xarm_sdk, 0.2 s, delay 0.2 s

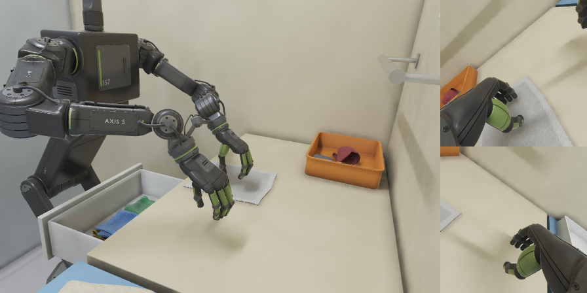R 598 -269 903, -3 12 -99, 100 -1 -3, 40, tips 15 19 124, 21 74 126, 4 74 125, -12 75 122, -28 77 109. L 558 -17 880, 2 -4 -100, -100 0 -2, 40, tips 15 -19 124, 21 -74 125, 4 -74 125, -12 -74 122, -27 -77 109. Base. Camera 859 -877 1293, -35 87 -34, 92 39 5
right.set_servo_cartesian([598.4, -269.0, 902.8, -178.0, -6.6, 89.4])
right.set_gripper_position(357)
right.move_thumb(14.7, 19.0, 124.2)
right.move_index(20.8, 74.2, 125.7)
right.move_middle(4.2, 74.5, 125.5)
right.move_ring(-12.4, 74.9, 121.7)
right.move_little(-28.0, 77.2, 109.4)
left.set_servo_cartesian([558.2, -16.6, 879.6, -179.0, -2.2, -90.3])
left.set_gripper_position(354)
left.move_thumb(15.0, -19.2, 124.3)
left.move_index(21.2, -74.0, 125.5)
left.move_middle(3.9, -74.3, 125.1)
left.move_ring(-12.5, -74.4, 121.9)
left.move_little(-27.2, -76.8, 108.9)
base.move(0.0, 0.0, 0.0)

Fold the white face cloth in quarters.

right.set_servo_cartesian([607.2, -198.7, 896.6, -178.0, -6.6, 89.5])
right.set_gripper_position(358)
right.move_thumb(14.8, 18.8, 124.2)
right.move_index(20.8, 74.3, 125.7)
right.move_middle(4.2, 74.6, 125.5)
right.move_ring(-12.4, 75.0, 121.7)
right.move_little(-28.0, 77.3, 109.4)
left.set_servo_cartesian([586.7, 59.4, 890.9, -180.9, -5.0, -90.1])
left.set_gripper_position(356)
left.move_thumb(15.1, -19.2, 124.3)
left.move_index(21.1, -74.1, 125.5)
left.move_middle(3.9, -74.3, 125.0)
left.move_little(-27.7, -76.3, 109.0)
base.move(0.0, -0.1, 0.0)
